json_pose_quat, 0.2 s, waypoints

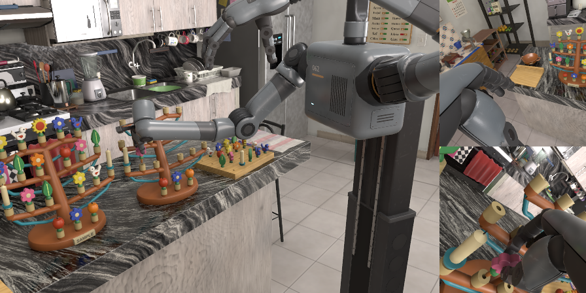R 617 -448 228, -11 -19 -98, 4 -98 18, 2, tips 16 34 124, 25 61 125, 6 44 67, -13 42 60. L 531 278 641, -3 -34 -94, -96 26 -7, 96, tips 17 13 122, 29 -106 123, 6 -107 125, -18 -107 121. Base. Camera 836 969 743, -33 -88 -35, -93 36 -3
{"right": {"position": [0.617, -0.448, 0.228], "rotation": [0.093, 0.994, 0.017, -0.058], "gripper": 0.002, "thumb": [0.016, 0.034, 0.124], "index": [0.025, 0.061, 0.125], "middle": [0.006, 0.044, 0.067], "ring": [-0.013, 0.042, 0.060]}, "left": {"position": [0.531, 0.278, 0.641], "rotation": [0.115, 0.595, -0.785, 0.130], "gripper": 0.096, "thumb": [0.017, 0.013, 0.122], "index": [0.029, -0.106, 0.123], "middle": [0.006, -0.107, 0.125], "ring": [-0.018, -0.107, 0.121]}, "base": [0.000, 0.000, 0.000]}

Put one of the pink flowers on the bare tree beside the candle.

{"right": {"position": [0.617, -0.448, 0.222], "rotation": [0.090, 0.994, 0.018, -0.059], "gripper": 0.000, "thumb": [0.017, 0.040, 0.122], "index": [0.024, 0.056, 0.123], "middle": [0.006, 0.044, 0.068]}, "left": {"position": [0.530, 0.277, 0.640], "rotation": [0.111, 0.595, -0.786, 0.126]}, "base": [0.000, 0.000, 0.001]}
